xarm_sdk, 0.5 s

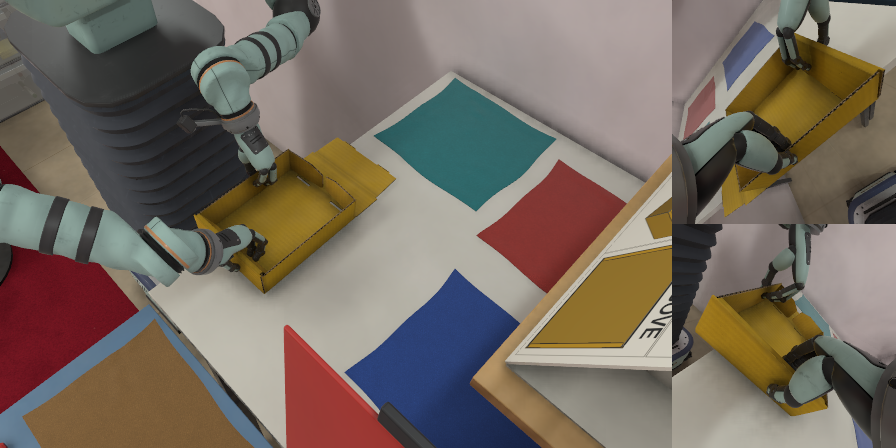R 475 -120 32, -1 9 -100, 2 100 9, 20, tips 13 25 104, 18 57 105, 3 58 105. L 364 4 46, -24 -1 -97, -97 -8 24, 0, tips 13 -35 104, 18 -44 105, 5 -46 105. Base. Camera 915 -334 780, -42 41 -81, 71 71 -1
right.set_servo_cartesian([475.0, -120.0, 32.0, 174.8, -0.4, 179.1])
right.set_gripper_position(209)
right.move_thumb(13.2, 25.2, 103.6)
right.move_index(17.8, 57.1, 104.8)
right.move_middle(3.4, 58.1, 104.8)
left.set_servo_cartesian([364.4, 3.6, 45.6, 166.2, 0.5, -85.2])
left.set_gripper_position(0)
left.move_thumb(13.2, -35.0, 104.0)
left.move_index(17.9, -44.0, 104.9)
left.move_middle(4.6, -45.8, 104.9)
base.move(0.0, 0.0, 0.0)

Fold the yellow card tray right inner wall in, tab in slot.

right.set_servo_cartesian([475.3, -124.9, 30.4, 179.6, -0.5, 179.1])
right.set_gripper_position(31)
right.move_thumb(14.4, 36.4, 100.6)
right.move_index(16.8, 46.5, 102.7)
right.move_middle(3.4, 52.9, 103.7)
left.set_servo_cartesian([364.4, 3.6, 45.7, 165.9, 0.5, -85.1])
left.move_thumb(18.5, -71.2, 80.2)
left.move_index(15.2, -18.7, 89.5)
left.move_middle(4.1, -31.5, 97.1)
